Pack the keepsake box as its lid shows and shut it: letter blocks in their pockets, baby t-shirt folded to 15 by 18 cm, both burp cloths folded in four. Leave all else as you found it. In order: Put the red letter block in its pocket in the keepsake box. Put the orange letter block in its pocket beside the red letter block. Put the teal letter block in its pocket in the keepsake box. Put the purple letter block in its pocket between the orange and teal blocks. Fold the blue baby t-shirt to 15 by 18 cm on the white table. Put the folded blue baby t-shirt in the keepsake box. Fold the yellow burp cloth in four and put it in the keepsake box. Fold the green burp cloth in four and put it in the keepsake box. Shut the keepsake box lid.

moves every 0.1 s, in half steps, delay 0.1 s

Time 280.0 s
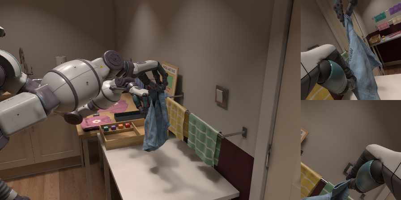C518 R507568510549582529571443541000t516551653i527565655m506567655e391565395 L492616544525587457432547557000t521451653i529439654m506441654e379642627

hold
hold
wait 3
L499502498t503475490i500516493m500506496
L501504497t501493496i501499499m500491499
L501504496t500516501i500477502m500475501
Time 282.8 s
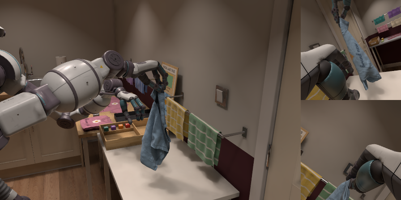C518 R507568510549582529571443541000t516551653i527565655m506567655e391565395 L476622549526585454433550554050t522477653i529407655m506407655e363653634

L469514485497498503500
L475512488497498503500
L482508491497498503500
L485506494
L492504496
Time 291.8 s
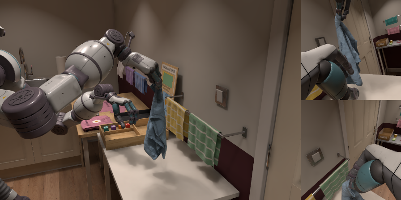C518 R505566517544582537564500423000t516551653i527565655m506566655e412563422 L467626545528581448421550536039t522472654i529413655m506413655e353662629

R501500515 L497498497486474507500t500499500i500501500m500501500
R501500515 L497500497486474507500t500497500i500502500m500502500
R499498515 L497498499484472508500t500504501i501497501m500500501e480522467
R499500515 L497500499484472508500e485514486
R500500517 L497498499486474507500i500498500m500499500e487508494
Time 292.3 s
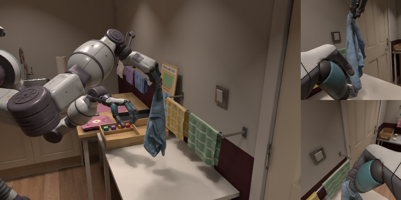C518 R505566521544582537564500423000t516551653i527565655m506566655e414563425 L467625545535575444412547508030t522467653i530417654m506416654e346670618

R500500517 L497500499486474509500e489506493
R501498515 L497498499484474510500e492504490
R500500513 L499500496484474508500e494506489
R501500515 L501498496484474508500e498506488
R501500515 L501498497486474507500e502504487
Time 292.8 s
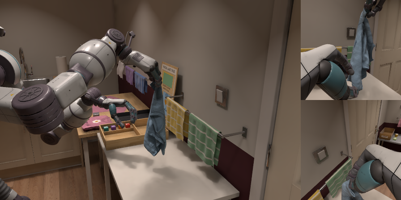C518 R505566525544582537564500423000t516551653i527565655m506566655e416563429 L467624545543570442410539480034t522469653i530415654m506415654e344671616

R499500515 L502498499486474507500e504502486
R499500515 L504500499486474507500e506500487
R501500515 L503500497485474505500e506500487
R501500515 L503498497484474503500e504500488
R499500515 L502498495487474498500e498502488
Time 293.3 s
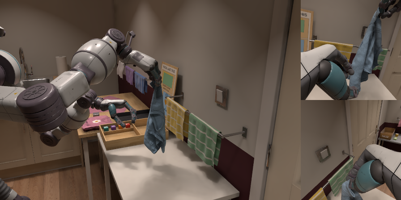C518 R505566528544582537564500423000t516551653i527565655m506566655e417563432 L468624545551565444415529457034t522469653i530415654m506415654e345672612

R499498515 L503498497487472494500e496504489
R501500515 L505502496487472492500e495506487
R501500515 L505502496486472490500e497506486
R501500515 L507500495486474490500e501502485
R501500515 L507502495487474492500e507500485
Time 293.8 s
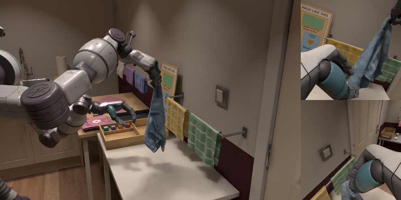C518 R505566533544582537564500423000t516551653i527565655m506566655e419562435 L470623544568554451431524432034t522469653i530415654m506415654e344673609

R499500515 L509502495487472492500e513496483
R499500515 L511500494489472491500e517494483
R500500513 L511498494488472489500e521492482
R500500513 L511500496487472492500e526492483
R501500515 L511502496487474492500e530488483
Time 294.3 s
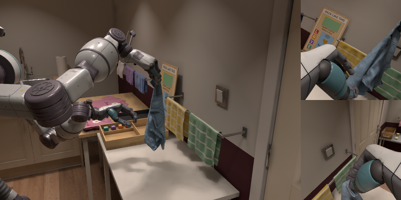C518 R505566537544582537564500423000t516551653i527565655m506566655e420562438 L473623543583543464453520414034t522469653i530415654m506415654e347672605

R500500517 L513500494487474492500e535484484
R499500515 L513500494487472492500e538482481
R501500515 L513500495487472492500e538482476
R500500513 L513500495487472492500e529488462
R500500513 L513500494487474492500e518494447
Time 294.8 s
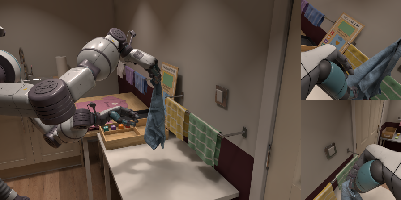C518 R505566540544582537564500423000t516551653i527565655m506566655e421562441 L476622543592533479474512404034t522469653i530415654m506415654e356668600

R500500513 L511498494487476492500e513496445
R500500511 L509500495489480493500
R499500509 L508500497492484496500
R500498506 L506500498495488498500
hold
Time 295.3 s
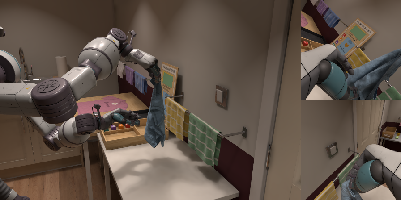C518 R505566543544582537564500423000t516551653i527565655m506566655e422562444 L479622543597525498497501400034t522469653i530415654m506415654e359667588

hold
hold
hold
hold
hold
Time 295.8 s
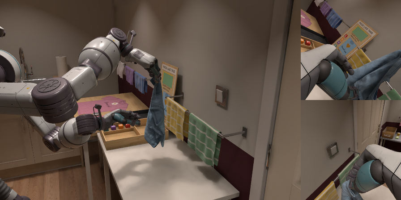C518 R505566544544582537564500423000t516551653i527565655m506566655e422562444 L480622543597524500500500400034t522469653i530415654m506415654e360667586

hold
hold
L506500500
L513502502
L520504502
L523506500
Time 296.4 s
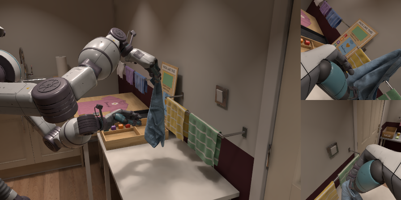C518 R505566544544582537564500423000t516551653i527565655m506566655e422562444 L481622543597524500500500400034t522469653i530415654m506415654e360666586

L525504500e520486508
L523504500e527482516
L524504502e527480518
L526508502e524482515
L526504502e520484508
